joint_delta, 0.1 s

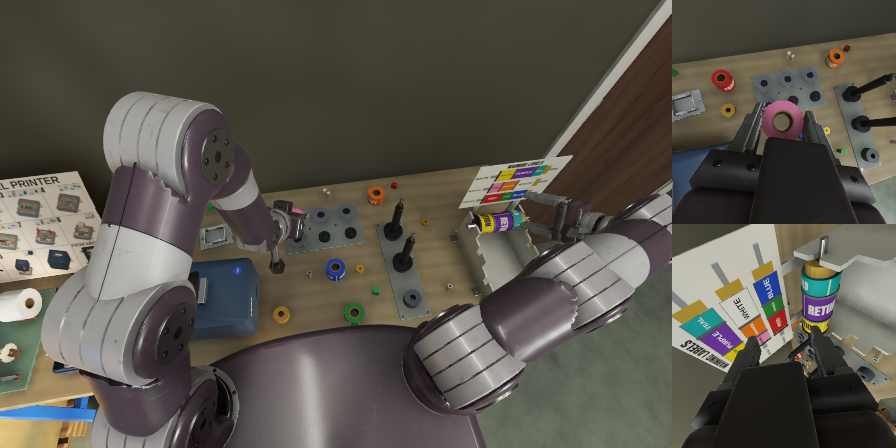R joints 71 73 4 64 -117 -73 146, 397 -583 215, 75 42 -51, -56 -1 -83, 71. L joints -24 26 25 123 2 -34 -1, 452 18 253, 61 -25 -75, -38 -93 0, 54. Torso joints 894. Base. Camera 10 -15 906, 53 -9 -85, -16 -99 0

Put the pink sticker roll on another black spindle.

L448506489476435527521495 B500500500
